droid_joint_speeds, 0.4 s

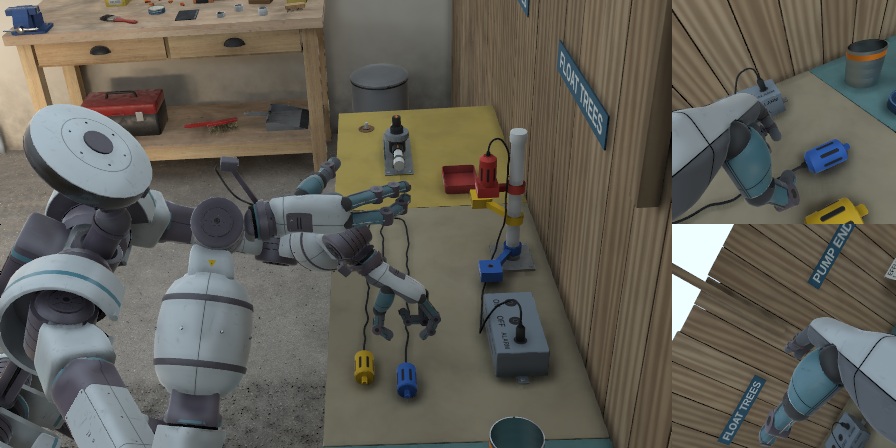R joints 103 62 -20 132 47 -74 139, 668 -255 582, 70 72 3, 72 -69 -6, 119, tips 21 -14 152, 30 130 154, 6 130 155. L joints 89 25 -49 113 39 -88 58, 749 -56 77, -1 -28 -96, -99 15 -3, 34, tips 23 -21 138, 23 -96 140, 9 -54 93. Torso joints 299. Base. Camera 598 -1403 1211, 1 85 -53, 100 -6 -7

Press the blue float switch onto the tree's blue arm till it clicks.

[0.00, 0.00, 0.00, 0.00, 0.00, 0.00, 0.00, 0.00, 0.000, 0.000, 0.000, 0.000, 0.000, 0.000, 0.000, 0.000, 0.000, -0.04, -0.01, 0.04, -0.02, 0.03, -0.01, 0.07, 0.71, 0.000, 0.000, 0.000, 0.000, 0.000, 0.000, 0.000, 0.000, 0.000, 0.000, 0.000, 0.000, 0.000]
